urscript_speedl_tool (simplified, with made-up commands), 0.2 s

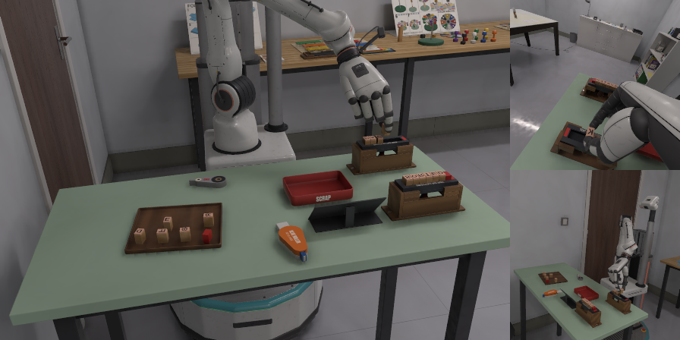R 332 480 1208, 33 94 3, 12 -1 -99, 7, tips 22 45 176, 22 83 178, 9 64 89, -14 61 80, -31 60 73. Camera 610, -2 45 89, 100 5 0

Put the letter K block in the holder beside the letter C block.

speedl(in_tool([0.000, 0.000, 0.000, 0.00, 0.00, 0.00]), a=5)
rq_move(255)
set_thumb([0.000, 0.000, 0.000])
set_index([0.000, 0.000, 0.000])
set_middle([0.000, 0.000, 0.000])
set_ring([0.000, 0.000, 0.000])
set_little([0.000, 0.000, 0.000])
